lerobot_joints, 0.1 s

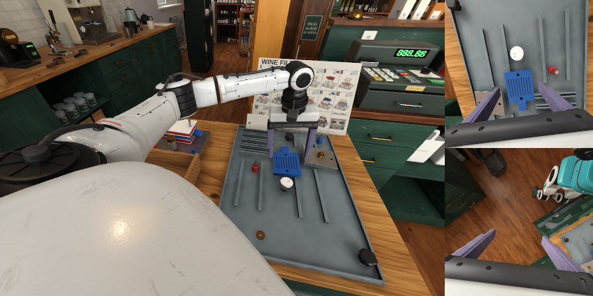R joints 170 54 -141 83 126 -115 17, 360 -421 419, 0 0 -100, 0 100 0, 128. L joints 76 47 -71 77 82 -89 71, 567 306 80, 9 -11 -99, -68 72 -14, 104. Torso joints 387. Base. Head 54 41. Camera 119 68 504, 44 61 -66, 81 -59 0
{"right_j1.pos": 169.6, "right_j2.pos": 53.6, "right_j3.pos": -141.3, "right_j4.pos": 82.6, "right_j5.pos": 126.2, "right_j6.pos": -115.2, "right_j7.pos": 17.1, "right_grip.pos": 100, "left_j1.pos": 76.2, "left_j2.pos": 47.2, "left_j3.pos": -70.7, "left_j4.pos": 77.3, "left_j5.pos": 81.7, "left_j6.pos": -89.1, "left_j7.pos": 71.3, "left_grip.pos": 81, "t1.pos": 387.1, "forward.pos": 0.0, "left.pos": 0.0, "turn_left.pos": 0.0, "pan.pos": 54.0, "tilt.pos": 41.3}

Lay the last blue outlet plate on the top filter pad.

{"right_j1.pos": 169.5, "right_j2.pos": 53.6, "right_j3.pos": -141.3, "right_j4.pos": 82.6, "right_j5.pos": 126.2, "right_j6.pos": -115.2, "right_j7.pos": 17.1, "right_grip.pos": 100, "left_j1.pos": 75.0, "left_j2.pos": 46.9, "left_j3.pos": -70.8, "left_j4.pos": 76.5, "left_j5.pos": 81.2, "left_j6.pos": -87.8, "left_j7.pos": 70.2, "left_grip.pos": 81, "t1.pos": 387.0, "forward.pos": 0.0, "left.pos": 0.0, "turn_left.pos": 0.0, "pan.pos": 54.0, "tilt.pos": 41.3}
